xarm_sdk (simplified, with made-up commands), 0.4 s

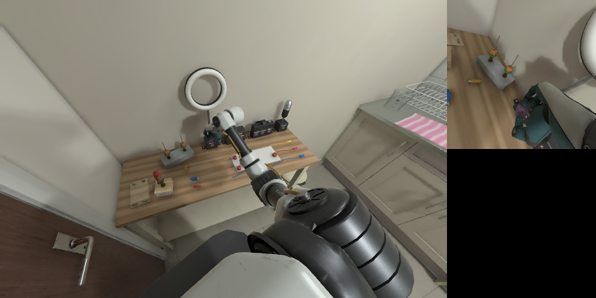R 553 -335 133, 0 6 -100, 95 31 2, 12, tips 18 28 107, 18 64 109, 6 45 63, -10 43 55, -22 42 50. Base. Head -36 47. Camera 56 -51 697, 55 -39 -74, -59 -81 0
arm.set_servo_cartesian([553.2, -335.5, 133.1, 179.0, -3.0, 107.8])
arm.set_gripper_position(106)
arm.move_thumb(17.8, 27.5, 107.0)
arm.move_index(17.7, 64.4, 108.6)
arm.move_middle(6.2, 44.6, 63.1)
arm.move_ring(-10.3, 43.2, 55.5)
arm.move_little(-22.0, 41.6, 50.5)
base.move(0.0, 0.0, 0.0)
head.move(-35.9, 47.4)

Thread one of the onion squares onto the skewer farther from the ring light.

arm.set_servo_cartesian([603.1, -247.5, 165.9, 179.1, -2.6, 116.1])
arm.set_gripper_position(0)
arm.move_thumb(17.7, 32.9, 104.6)
arm.move_index(19.0, 56.1, 104.9)
arm.move_middle(6.3, 44.2, 63.1)
arm.move_ring(-10.1, 42.7, 55.6)
arm.move_little(-21.4, 41.1, 50.8)
base.move(0.0, 0.1, 0.0)
